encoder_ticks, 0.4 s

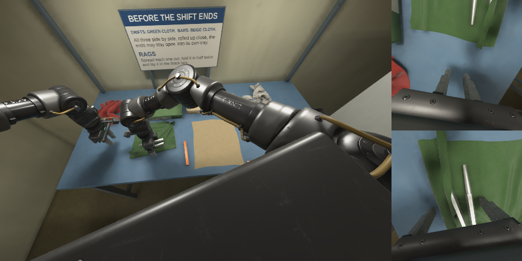R joints 82 -16 -119 62 -62 5 88, 497 65 16, 0 0 -100, 99 -11 0, 103. L joints 92 23 -122 79 -59 7 40, 584 248 72, 0 0 -100, -95 30 0, 30. Torso joints 838. Base. Head -23 57. Camera 115 -27 670, 50 -21 -84, -39 -92 0
2977,1867,690,2758,1337,2102,3048,103,3095,2313,659,2950,1372,2130,2502,30,838,0,0,2048,1787,2701

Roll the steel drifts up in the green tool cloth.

2977,1866,689,2750,1337,2106,3044,85,3095,2313,659,2950,1372,2130,2502,30,838,0,0,2048,1788,2700
